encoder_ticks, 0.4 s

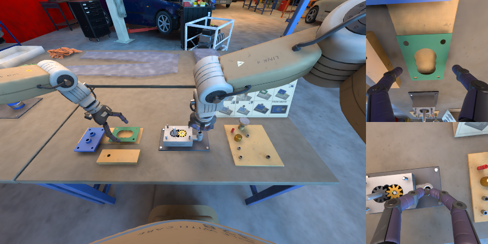R joints 114 -2 -114 95 -69 -1 -75, 446 -75 96, 35 -6 -93, -15 -99 0, 8, tips 0 -13 145, 0 12 146. L joints 99 40 -111 71 -64 27 -55, 473 300 44, 0 -35 -94, 100 -1 0, 98, tips 0 58 146, 0 -57 147. Torso joints 429. Base. Head 0 48. Camera 108 2 516, 67 0 -75, 0 -100 0
3347,2020,752,3131,1260,2039,1199,8,0,-13,145,0,12,146,3176,2504,782,2860,1324,2358,1424,98,0,58,146,0,-57,147,429,0,0,2048,2050,2595

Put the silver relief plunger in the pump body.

3346,2026,751,3136,1262,2036,1197,0,0,-2,142,0,-3,140,3175,2506,786,2867,1325,2354,1429,99,0,58,146,0,-57,147,429,0,0,2048,2050,2595
